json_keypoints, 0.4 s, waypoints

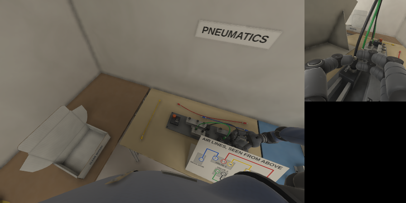R 424 -562 87, -5 99 -14, 99 6 10, 5, tips 0 -15 158, 15 11 159, -15 12 159. Base. Camera 129 -11 923, 60 2 -80, 2 -100 -1
{"arm": {"points": [429.5, -680.6, 103.2, 411.8, -562.6, 85.6, 436.3, -561.1, 88.2], "thumb": [0.0, -15.5, 157.8], "index": [15.2, 11.0, 158.9], "middle": [-15.2, 12.4, 158.8]}, "base": [0.0, 0.0, 0.000]}

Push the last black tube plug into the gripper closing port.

{"arm": {"points": [429.0, -680.9, 104.3, 399.5, -563.6, 85.2, 447.8, -560.8, 89.6], "thumb": [0.0, -31.7, 160.1], "index": [15.2, 23.2, 159.2], "middle": [-15.2, 25.7, 159.9]}, "base": [-0.1, 0.0, -0.001]}
